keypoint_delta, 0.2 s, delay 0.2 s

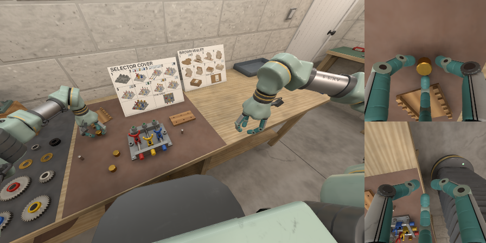R 262 386 330, 0 100 0, -27 0 -96, 24, tips 0 -20 147, 17 10 147, -17 10 147. L -473 535 427, 0 100 0, -58 -1 -82, 42, tips 0 29 147, 25 -14 147, -25 -14 146. Base. Head -12 46. Camera 1377, 0 72 69, 100 0 0

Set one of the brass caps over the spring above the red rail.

R500500500501500504499500495t500500500i500500500m500500500 L500502500506500507495500492t500495500i495503500m504502500 B500500500
